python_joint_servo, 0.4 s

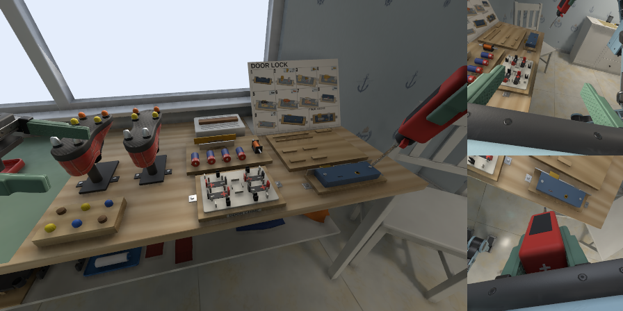R joints 34 120 36 113 -63 91 1, 430 -379 296, 32 -6 -94, 54 -81 24, 42. L joints 86 39 -12 107 -63 83 -31, 495 168 250, 1 -96 -26, -100 -1 1, 110. Torso joints 261. Base. Camera 243 -19 396, 79 -18 -59, -22 -98 0
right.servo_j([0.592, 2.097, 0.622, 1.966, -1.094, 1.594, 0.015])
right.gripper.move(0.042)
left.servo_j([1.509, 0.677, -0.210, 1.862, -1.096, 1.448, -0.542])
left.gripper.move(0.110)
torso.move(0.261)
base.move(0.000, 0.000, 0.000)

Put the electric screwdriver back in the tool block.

right.servo_j([0.734, 2.124, 0.688, 2.203, -0.973, 1.579, 0.253])
right.gripper.move(0.032)
